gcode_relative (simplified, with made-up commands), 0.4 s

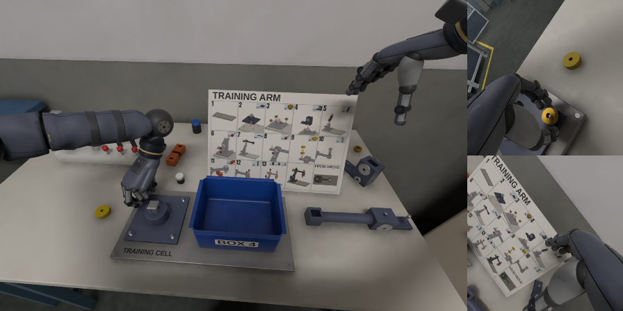R 490 -261 331, 0 0 -100, 94 34 0, 96, tips 15 -12 123, 21 106 124, 4 106 125, -13 107 122, -28 104 102. L 453 273 43, 0 0 -100, 86 -51 0, 35, tips 14 -21 124, 24 -72 125, 6 -72 125, -10 -40 65, -21 -39 58. Base. Head 2 44. Camera 132 3 526, 72 3 -70, 4 -100 0

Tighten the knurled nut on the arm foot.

T2 G91 G1 X0.2 Y0.1 Z8.4 A0.2 B-0.2 C42.7 S35.4
